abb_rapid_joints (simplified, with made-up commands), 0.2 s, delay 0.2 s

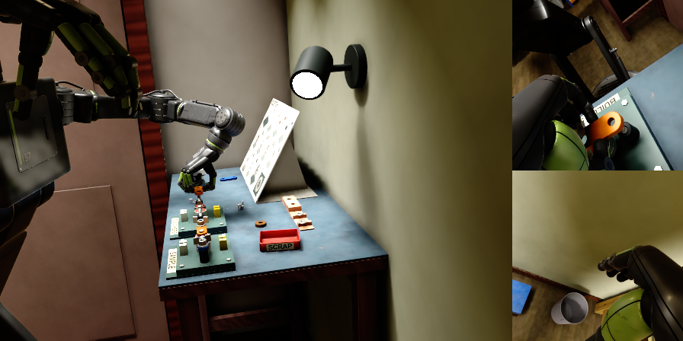R joints 130 75 -88 83 -90 95 -172, 442 -489 416, -1 0 -100, 100 0 -1, 96, tips 15 -12 123, 21 106 124, 4 106 125, -13 107 122, -28 104 102. L joints 76 48 -85 89 111 -106 -122, 392 252 78, 0 1 -100, 97 23 0, 10, tips 17 -29 106, 18 -64 108, 6 -44 69, -10 -41 61, -21 -40 55. Torso joints 446. Base. Camera 663 -946 459, -8 96 -26, 99 7 -8
T_ROB_R: MoveAbsJ [129.7,75.1,-88.0,82.7,-89.9,95.1,-172.4], v10, fine, tool0;
T_ROB_R: g_MoveTo 96.0;
T_ROB_R: Set_thumb [14.9,-12.0,123.1];
T_ROB_R: Set_index [21.1,105.6,124.2];
T_ROB_R: Set_middle [3.9,106.3,125.3];
T_ROB_R: Set_ring [-12.5,106.7,121.6];
T_ROB_R: Set_little [-28.2,104.4,102.2];
T_ROB_L: MoveAbsJ [76.4,47.7,-84.9,89.1,111.3,-106.1,-122.2], v10, fine, tool0;
T_ROB_L: g_MoveTo 9.7;
T_ROB_L: Set_thumb [17.2,-29.2,106.3];
T_ROB_L: Set_index [17.6,-63.9,107.7];
T_ROB_L: Set_middle [6.3,-43.8,68.6];
T_ROB_L: Set_ring [-9.7,-41.0,60.7];
T_ROB_L: Set_little [-21.2,-40.2,55.3];
Set_torso [446.5];
Set_base [0.0,0.0,0.0];

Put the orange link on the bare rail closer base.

T_ROB_L: MoveAbsJ [75.7,47.1,-85.0,88.8,110.6,-105.5,-123.2], v20, fine, tool0;
T_ROB_L: g_MoveTo 6.7;
T_ROB_L: Set_thumb [17.2,-30.8,105.4];
T_ROB_L: Set_index [17.6,-61.0,106.6];
T_ROB_L: Set_middle [6.2,-43.8,69.0];
T_ROB_L: Set_ring [-9.8,-41.1,61.2];
T_ROB_L: Set_little [-20.4,-40.0,55.7];
Set_base [-0.1,0.0,0.0];
